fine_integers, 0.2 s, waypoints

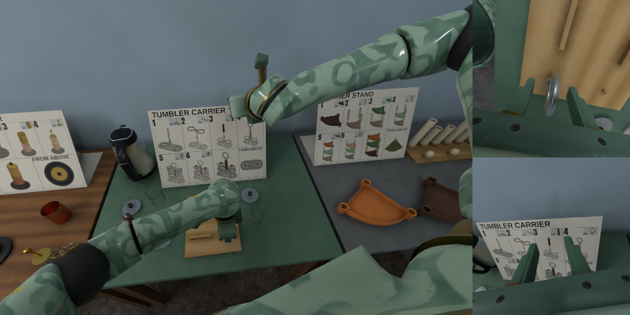R 548 -225 1142, 83 -4 -55, -5 -100 0, 40. L 350 -98 835, 2 -1 -100, 97 -26 2, 50. Base. Camera 110 -30 1464, 61 -25 -75, -38 -92 0
54812,-22541,114234,27456,-688,14691,4009,35029,-9804,83487,24761,19008,65,5045,0,0,0

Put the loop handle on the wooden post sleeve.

54811,-22521,114237,27456,-686,14694,4009,34987,-9770,82777,24731,19000,76,5045,6,-18,0
